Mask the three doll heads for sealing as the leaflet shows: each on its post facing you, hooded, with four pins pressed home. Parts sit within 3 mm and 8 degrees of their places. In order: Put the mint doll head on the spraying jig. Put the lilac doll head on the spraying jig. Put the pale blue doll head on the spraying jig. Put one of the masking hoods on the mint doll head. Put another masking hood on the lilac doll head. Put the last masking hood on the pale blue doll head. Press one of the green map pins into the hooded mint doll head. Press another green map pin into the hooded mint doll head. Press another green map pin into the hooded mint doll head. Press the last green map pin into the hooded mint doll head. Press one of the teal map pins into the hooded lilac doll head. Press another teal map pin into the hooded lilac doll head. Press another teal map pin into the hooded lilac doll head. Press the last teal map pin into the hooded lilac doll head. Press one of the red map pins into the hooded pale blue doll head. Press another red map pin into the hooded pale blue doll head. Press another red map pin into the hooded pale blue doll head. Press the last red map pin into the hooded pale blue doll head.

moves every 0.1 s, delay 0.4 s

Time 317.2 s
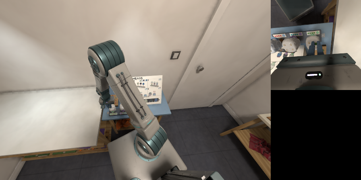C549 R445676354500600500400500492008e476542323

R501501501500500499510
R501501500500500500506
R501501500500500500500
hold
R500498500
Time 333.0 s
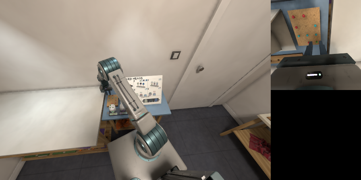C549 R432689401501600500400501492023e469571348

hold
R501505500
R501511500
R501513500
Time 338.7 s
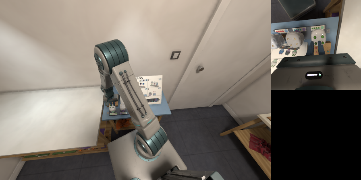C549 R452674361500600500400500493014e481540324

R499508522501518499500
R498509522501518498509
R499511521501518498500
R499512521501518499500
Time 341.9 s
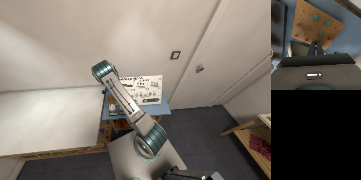C549 R450697396508600501443504582008e463570342

R503464479500486499500
R506466474500482499500
R509471473500481500500
R511475474499481500500
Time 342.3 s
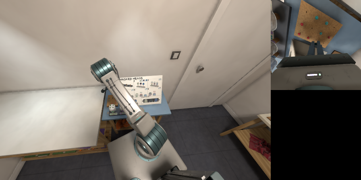C549 R450689394508600502439503579008e464564338

R513477474499481499500
R514480475500481499500
R515482476500481500500
R516484476500481500500
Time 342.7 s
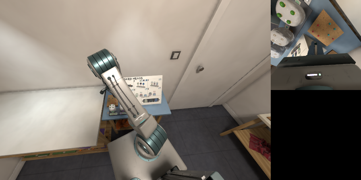C549 R454674381507600504417504556008e471549328

R516485476500481500500
R516488476499481500500
R517491477499481500500
R517496478500481500500
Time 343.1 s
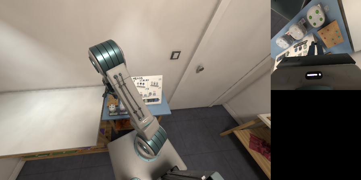C549 R460667372506600506406504534008e479539320

R516502478500482500500
R511510484500487499500
R506515491500492500500
R502511496
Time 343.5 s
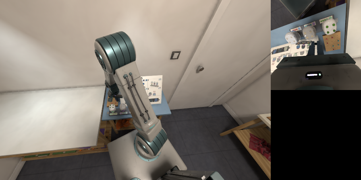C549 R467663361504600508400504505008e488532314

hold
R500500500
hold
hold
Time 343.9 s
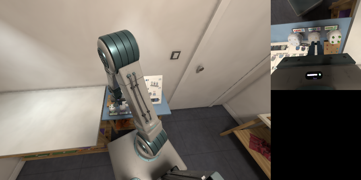C549 R470668356503600508400504491008e489532315

hold
R499504499
R498508499
R499511499
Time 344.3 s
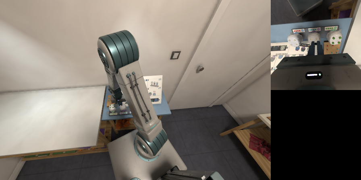C549 R470668356503600508400504492008e489532315

R500512500
R500512500
R500512501
R500511501
R500510501
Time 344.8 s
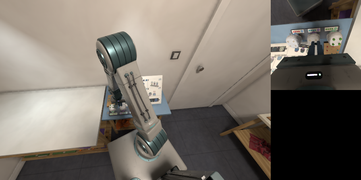C549 R469672356503600508400504492008e486535318

hold
R501504500
hold
hold
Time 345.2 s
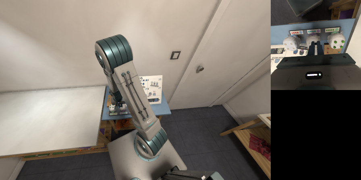C549 R469676356503600508400504492008e483537321

R501502501
R501501501500500499510
R501501500500500499506
R500501500
hold
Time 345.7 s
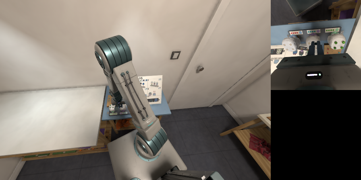C549 R469677356503600509400504492008e483537321

R500499501
R500492501
R498484503
R491483511499500501500
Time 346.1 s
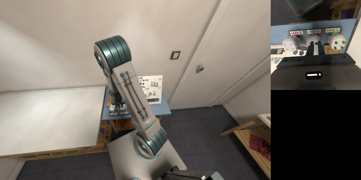C549 R469677356504600508400504492014e483537321

R482488521498500501500
R474497532498500501500
R469504538498500501509
R467511539497500501500
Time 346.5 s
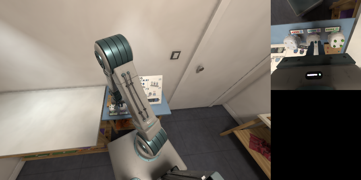C549 R469672358504600508400504492014e485535319

R468515539498500501500e488528533
R470519539498500501500e488531533
R473522538498500502500e486535531
R476527534498500502500e486537528
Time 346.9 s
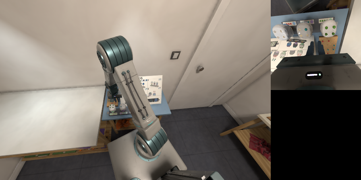C549 R457672372502600505400503492014e481542328

R481529529e488536525
R489526519
R495521508500500501500
R499512502
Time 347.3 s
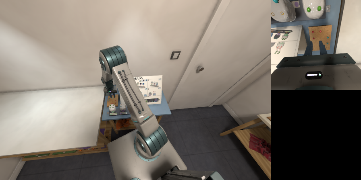C549 R445681388501600501400501491023e476557341

hold
hold
hold
R501505499
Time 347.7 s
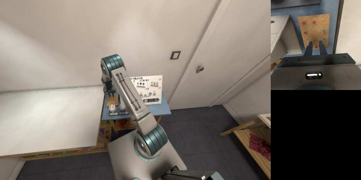C549 R441691395500600500400500491023e473566347

R501511499
R501513500
R500510501
R500507500
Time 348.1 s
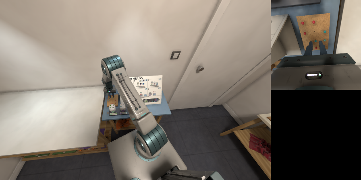C549 R441691395499600500400499491023e473567348

hold
R500501500
R500500500500500500478
hold
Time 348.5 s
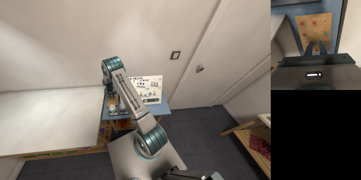C549 R441696395500600500400500491023e472570349

hold
hold
R500498500
R500491500
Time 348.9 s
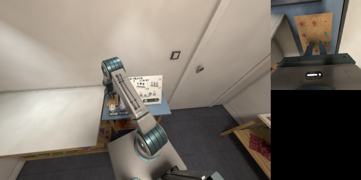C549 R441697395500600500400500491008e472570349

R501481498
R505471490
R510466481
R516465474
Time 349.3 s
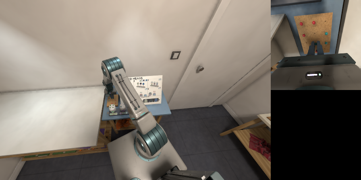C549 R441695395500600500400500491008e473569348

R520468470
R524471468
R528473468
R531475469
